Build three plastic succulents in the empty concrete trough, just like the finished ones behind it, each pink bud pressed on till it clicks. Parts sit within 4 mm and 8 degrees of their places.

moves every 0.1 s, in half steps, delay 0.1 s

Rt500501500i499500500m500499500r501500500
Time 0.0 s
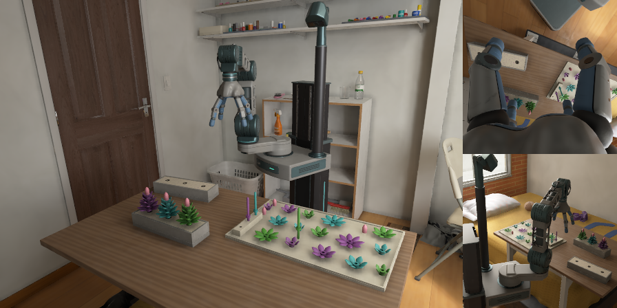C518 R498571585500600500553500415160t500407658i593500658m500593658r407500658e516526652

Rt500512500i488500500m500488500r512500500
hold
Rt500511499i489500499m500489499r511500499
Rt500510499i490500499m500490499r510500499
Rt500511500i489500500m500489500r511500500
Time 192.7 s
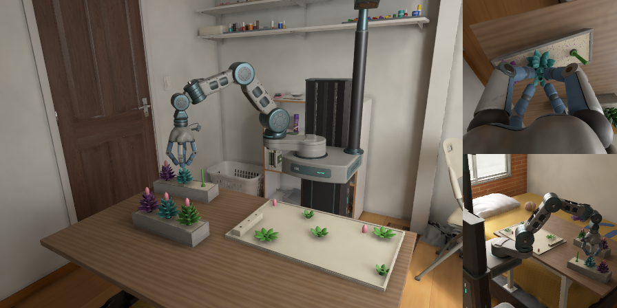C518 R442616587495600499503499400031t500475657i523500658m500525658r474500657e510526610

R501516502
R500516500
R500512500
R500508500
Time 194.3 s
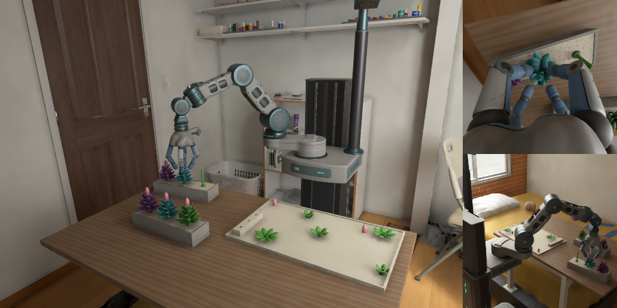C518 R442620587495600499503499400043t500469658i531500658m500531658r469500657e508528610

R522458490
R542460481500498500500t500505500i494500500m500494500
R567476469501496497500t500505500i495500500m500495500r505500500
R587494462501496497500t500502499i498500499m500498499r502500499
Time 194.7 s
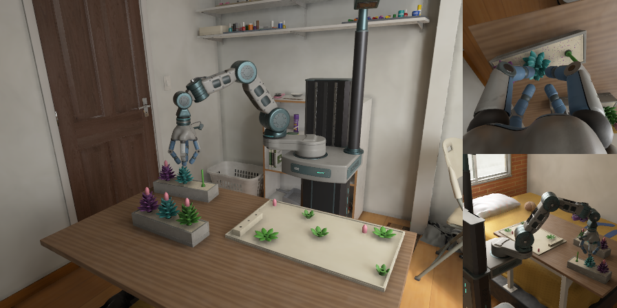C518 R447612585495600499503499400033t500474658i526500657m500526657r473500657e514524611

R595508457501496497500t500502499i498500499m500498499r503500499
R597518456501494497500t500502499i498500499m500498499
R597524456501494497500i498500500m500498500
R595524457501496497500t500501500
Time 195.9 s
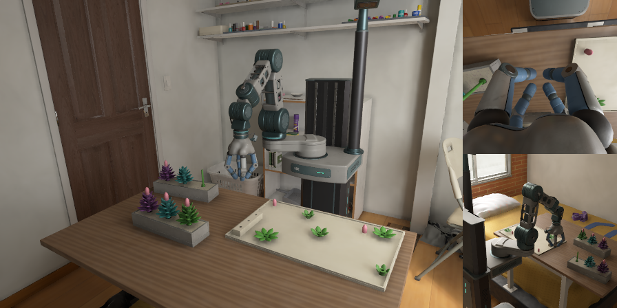C518 R508624559498600500513500401024t500478657i521500657m500521657r477500656e540514607

R594526458499496498500e508502470
R589532459499494498500e508504461
R575538466e507510455
R557540475501498497500e505512456
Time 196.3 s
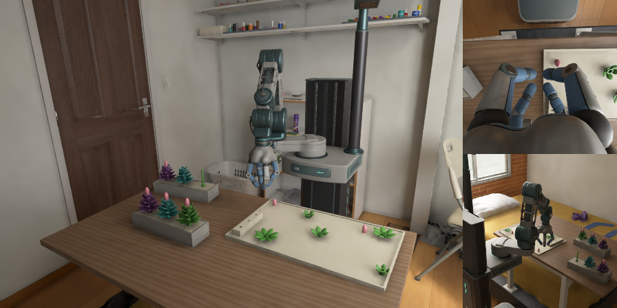C518 R528630549499600500517500401024t500478657i521500657m500521657r477500656e542515600

R535536485
R517530493499498498500
R505518497
hold
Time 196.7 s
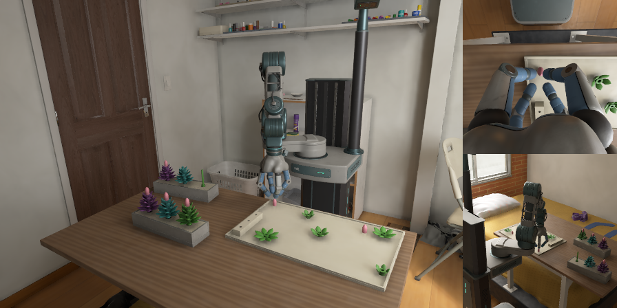C518 R537638546500600500518500402024t500478657i521500657m500521657r477500656e543517591

hold
hold
hold
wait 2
R501508502t500502500i497500499m500497499r504500499
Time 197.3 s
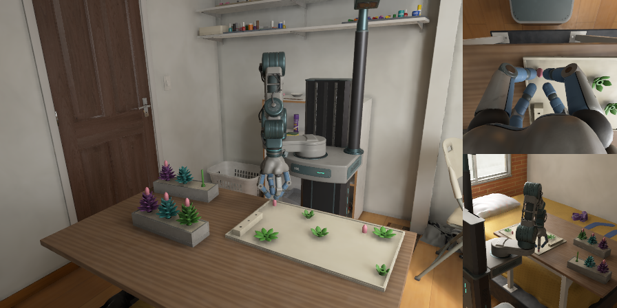C518 R537639546500600500519500402024t500478657i521500657m500521657r477500656e542517591

R503516501t500503499i496500498m500496498
R503522501m500496498r504500498
R500524500t500498501i504500502m500503502r498500502
R498520501i505500502m500504502r497500502
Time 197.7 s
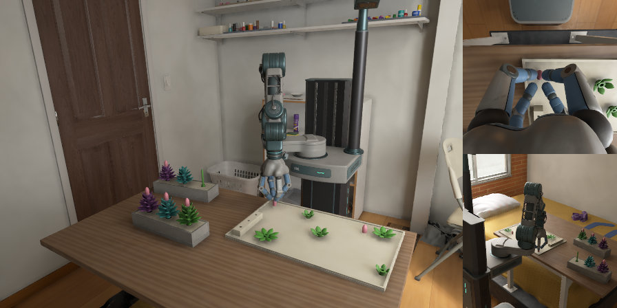C518 R538642546500600500519500402019t500480656i518500655m500518655r480500656e542518588

R500514500
R500508500
hold
hold
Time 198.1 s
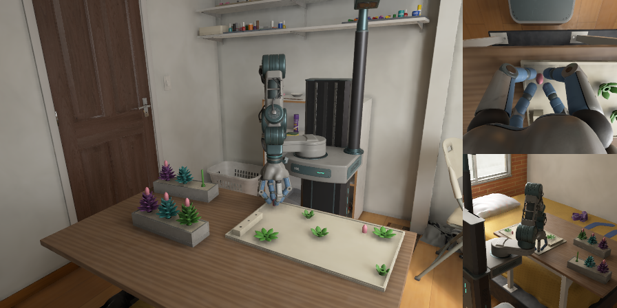C518 R537645546500600500519500402025t500478657i522500657m500522657r478500657e542520585

Rt500505500i495500500m500496500r505500500
hold
Rt500505500m500495500r505500500
Rt500505500i495500500m500495500r505500500
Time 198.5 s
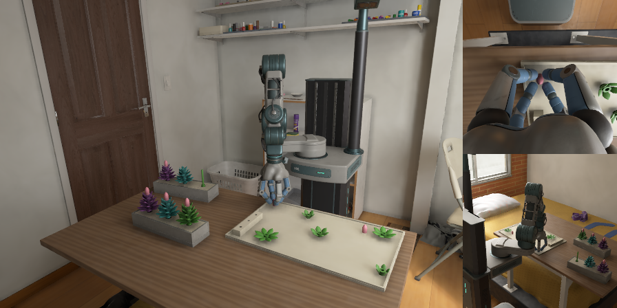C518 R537645546500600500519500402018t500482657i519500657m500519657r481500657e542520585

Rt500505500i495500500m500495500r505500500
Rt500505500i495500500m500495500r505500500
Rt500501500i499500500m500499500r501500500
Rt500504498i495500497m500494497r506500497
Rt500505497i494500496m500493496r507500496
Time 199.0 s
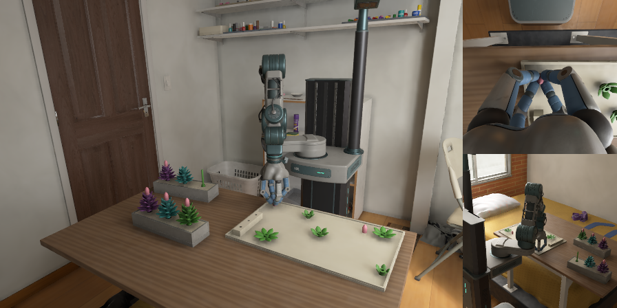C518 R537645546500600500519500402011t500485658i515500658m500516658r485500658e542519586

hold
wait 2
R500484500
R498466501
R483450507
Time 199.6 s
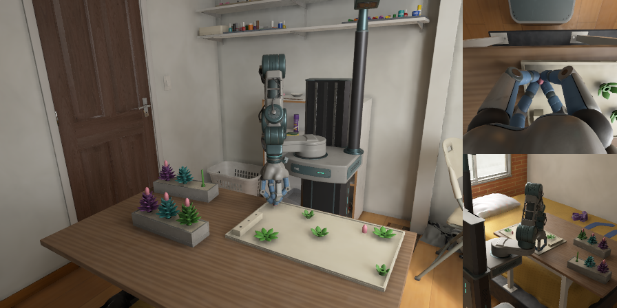C518 R537644546500600500519500402011t500486658i515500657m500515658r485500658e542519587

R463442516
R437446527500498500500
R417454536500496500500
R408464541500496500500
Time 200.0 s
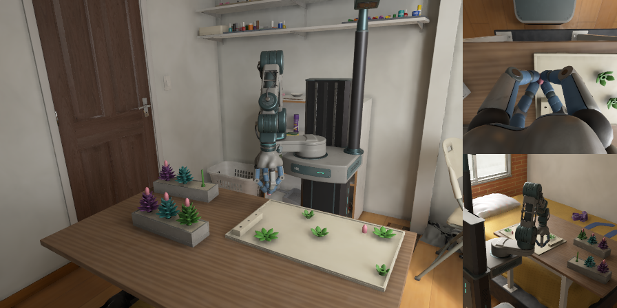C518 R530632549500600500519500402011t500486658i515500657m500515658r485500658e541516599

R406468542500496500500
R405470543503496501500
R405472543501496502500
R406472542500496500500
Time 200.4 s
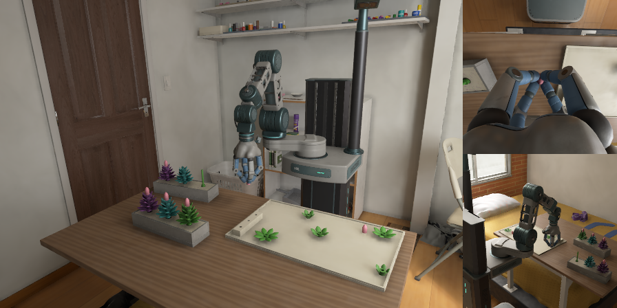C518 R509625558500600500522500403010t500486658i515500657m500515658r485500658e538515607

R405470543500496500500
R405470543501496502500
R406472542501496502500i496500498
R406472542501496502500e465514511
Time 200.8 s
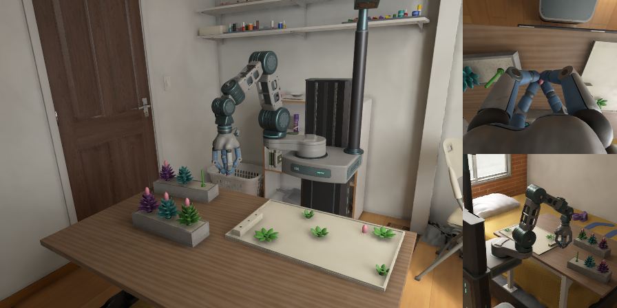C518 R489618567501600500526500403010t500486658i515500657m500515658r485500658e533516610

R405472543
R405472543500496500500
R405472540
R405476540501496502500
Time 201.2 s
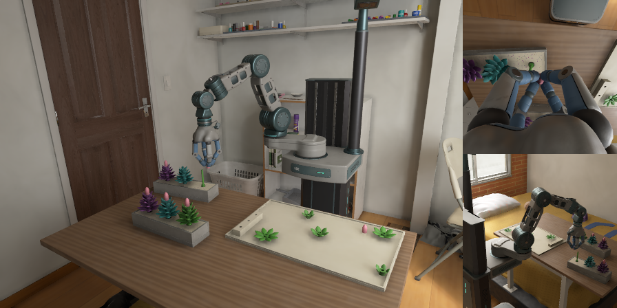C518 R468612577501600500528500404010t500486658i515500657m500515658r485500658e524520612

R406482542501496502500
R417496536499496503500
R432512530
R460522518
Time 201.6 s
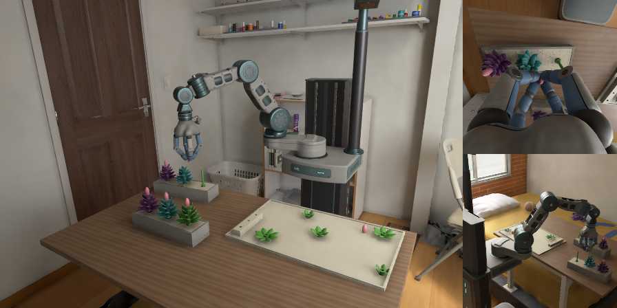C518 R448608585501600500531499405010t500486658i515500657m500515658r485500658e513525611

R481524506501500502500
R494516501
hold
hold
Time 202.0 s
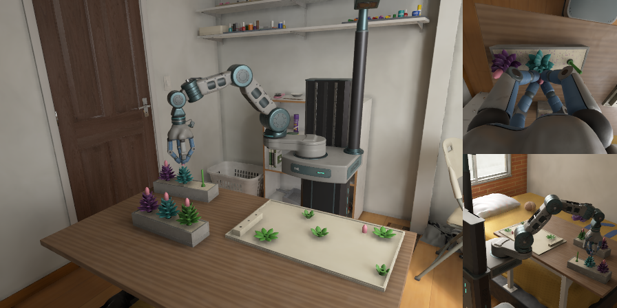C518 R442613588500600500532500405010t500486658i515500657m500515658r485500658e508528611

hold
hold
hold
hold
R500504500
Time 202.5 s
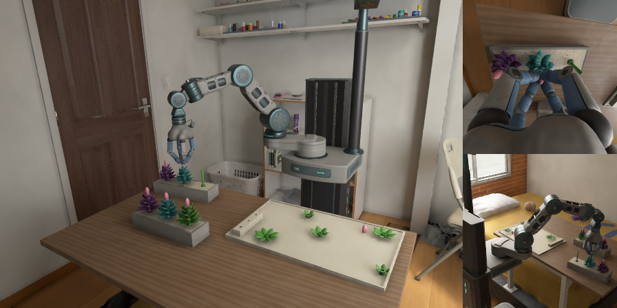C518 R442613588500600500532500405010t500486658i515500657m500515658r485500658e508528611

R502506499500498500500
R502510499
R500510500
R500510500
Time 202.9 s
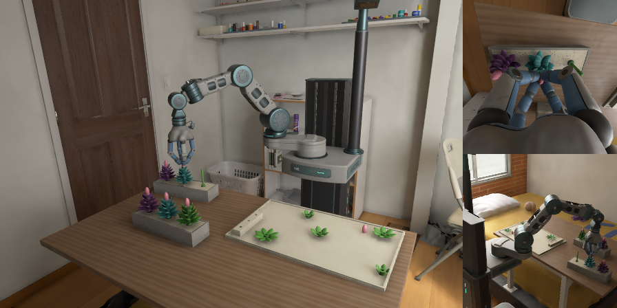C518 R442614588500600500532500405010t500486658i515500657m500515658r485500658e508528611

R500510500
R500508500
R500508500
hold
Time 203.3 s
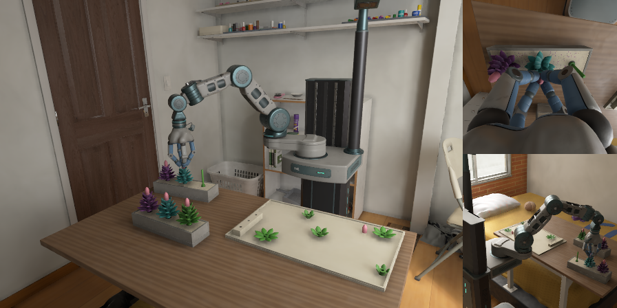C518 R442616588500600500532500405010t500486658i515500657m500515658r485500658e507529611

hold
hold
R500508500t500505497i494501498m500491495r508501496
R500516500t500510495i487501494m500484491r515501492
R500522500t500515492i480501489m500477486r522501487
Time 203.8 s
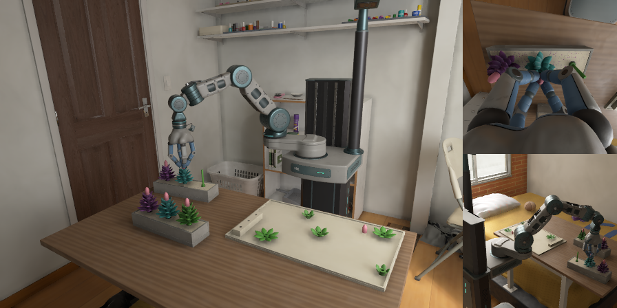C518 R442617588500600500532500405010t500486657i515500657m500515657r485500657e507529611

R500526500i480501489r522501487
R500528500t500514492i479500487m500478487
R502532499
hold
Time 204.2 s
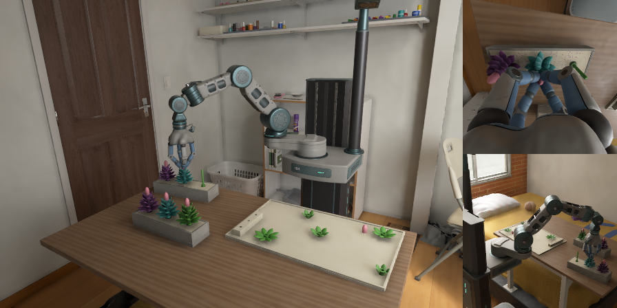C518 R442618588499600500532500405009t500487657i514500656m500515657r486500657e507529611

hold
R501522502
R501514502
R500504500
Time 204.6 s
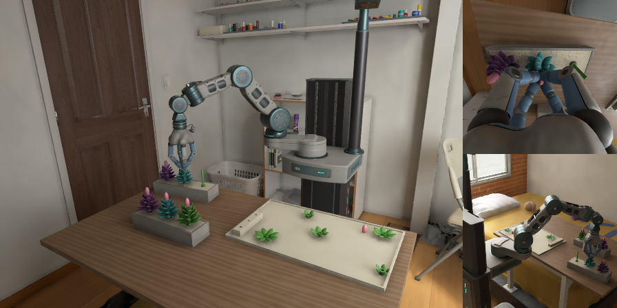C518 R442618588499600500533500405009t500487656i514500656m500515657r486500657e507529611

R502496499
R502492499
R500486500
hold
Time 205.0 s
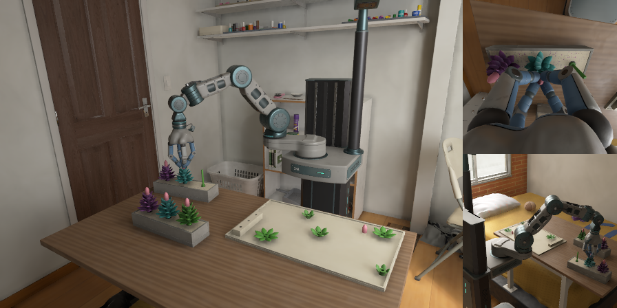C518 R442617587500600500533500405009t500487656i514500656m500515657r486500657e507529611

R500496500
hold
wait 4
R500506500t500511495i484500492m500483491r517500491
R500510500t500508496i487500494m500487493r513500493
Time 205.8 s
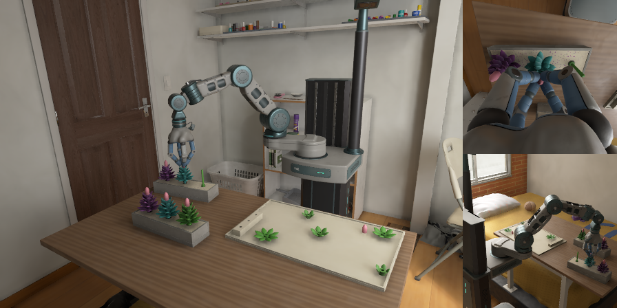C518 R442616588500600500532500405009t500487656i514500656m500515657r486500657e507529611

Rt500507497i490500495m500489495r510500495
Rt500505498i493500497m500492497r507500497
Rt500502499i497500499m500497499r503500499
Rt500499500i501500500m500501500r499500500
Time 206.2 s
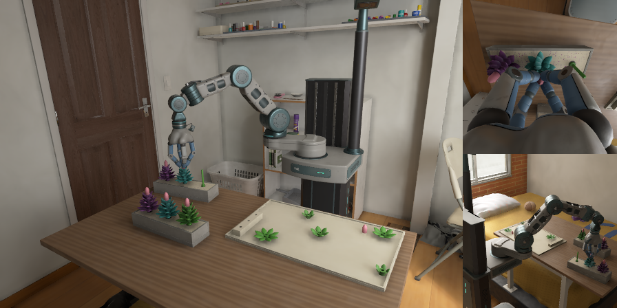C518 R442617588500600500532500405010t500486657i515500657m500515657r486500657e507529611

Rt500497499i503500499m500503499r497500499
Rt500495499i505500499m500505499r495500499
Rt500493500i507500500m500506500r493500500
Ri505500501
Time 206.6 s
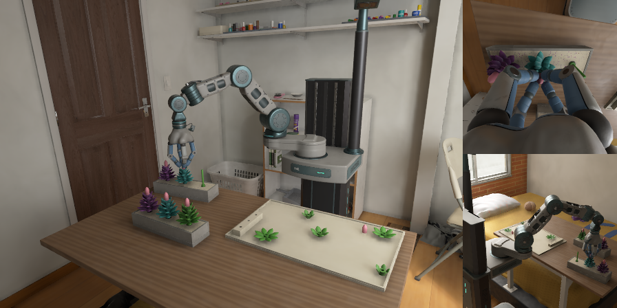C518 R442617588500600500532500405016t500483656i517500656m500518657r483500657e507529611

Rr497500501
Rm500501500r499500500
hold
hold
R500486500
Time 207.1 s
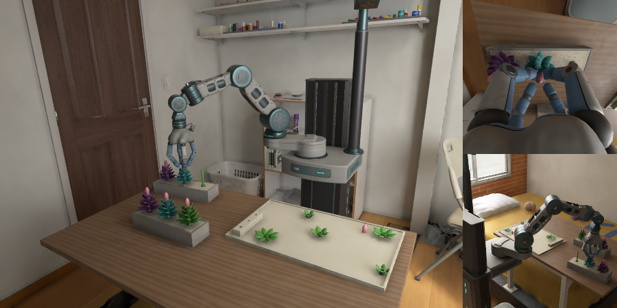C518 R442617588500600500532500405026t500478657i522500657m500523657r478500657e507529611

R502468496t500493500i507500500m500506500r494500500
R513454483500502500500t500482500i518500500m500518500r482500500
R529452465t500471500i529500500m500529500r471500500e525486495
R547468441500502500500t500473500i528500500m500528500r472500500
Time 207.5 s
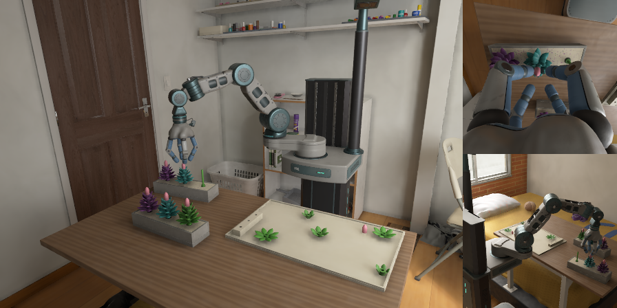C518 R444610585500600500532500405047t500466657i532500658m500532658r468500658e509527610

R561488424
R566506414500504500500
R566518414
R568524418499504498500
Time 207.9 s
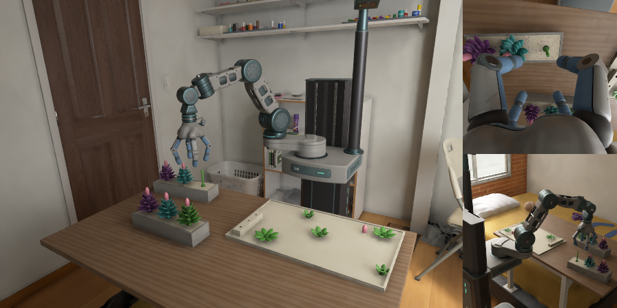C518 R457608569499600500529500404091t500444657i555500658m500555658r445500658e516523606

R568526418r499500500
R567526416501502497500
R567526416500504500500
R567526416500504500500
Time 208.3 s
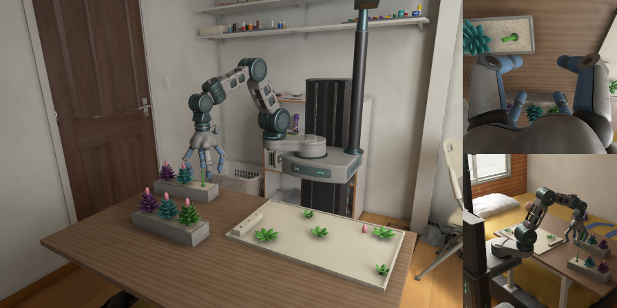C518 R472614551500600500527500404092t500444657i556500658m500556657r444500657e521522597

R565524417500504500500
R565526417e512510452
R567528416499502498500e512512452
R565526417497504499500e513512446
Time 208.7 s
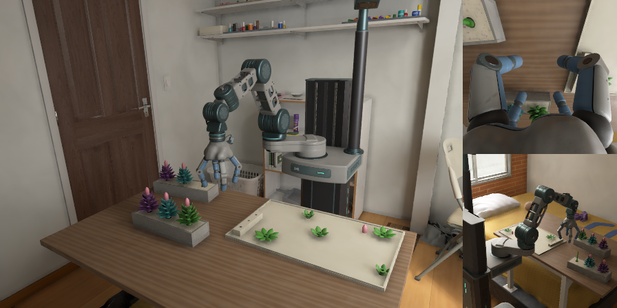C518 R487619533500600501525501403092t500444657i556500658m500556657r444500657e525523587

R567526416e516514443
R567526416500502500500
R565524417500504500500
R565526417
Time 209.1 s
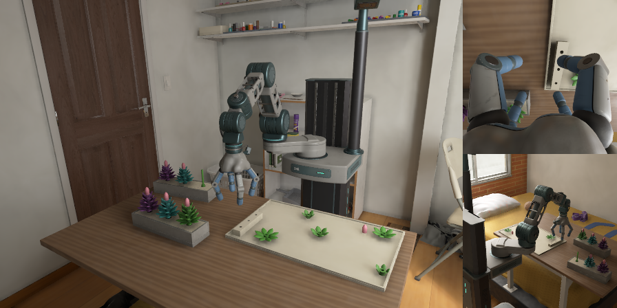C518 R501625515500600500522500402092t500444657i556500658m500556657r444500657e528526574

R565526417500504500500
R565528417
R563534421498502501500
R553540435497502499500
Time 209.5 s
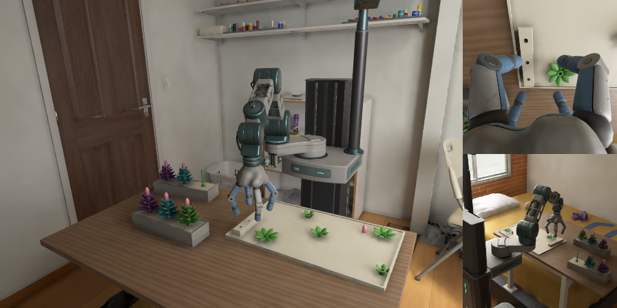C518 R516631497500600501520501402092t500444657i556500658m500556657r444500657e533531559

R540542450
R523538468500502500500
R512530484
R504518495
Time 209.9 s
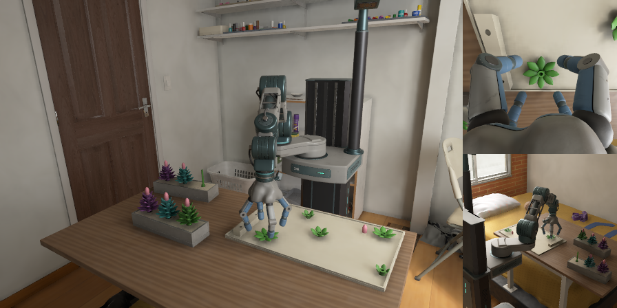C518 R523640487500600501518501402092t500444657i556500658m500556657r444500657e537537548

hold
hold
hold
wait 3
R498506501
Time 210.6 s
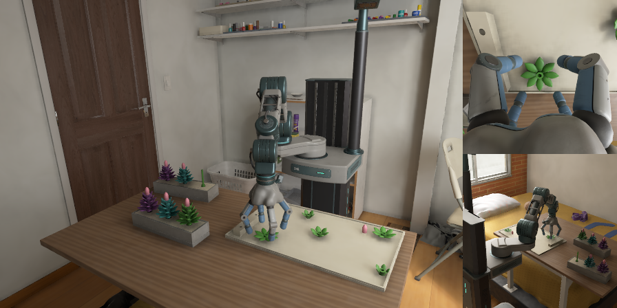C518 R524641487500600500518500402092t500444657i556500658m500556657r444500657e537538547

R498512501498500501500
R498518501
R500520500
R500518500
